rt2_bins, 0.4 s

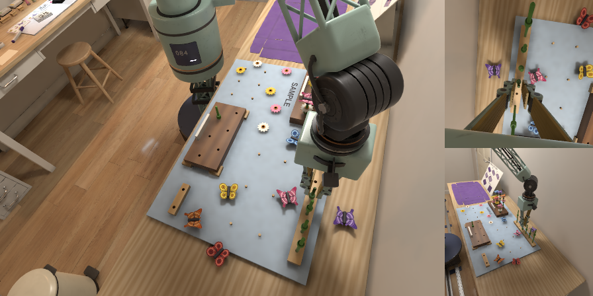R 831 475 919, 0 0 -100, -33 -94 0, 18. Base. Camera 1092 349 1531, -53 -17 -83, -7 99 -15

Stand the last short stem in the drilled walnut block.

0 128 128 134 128 128 128 245 128 128 128
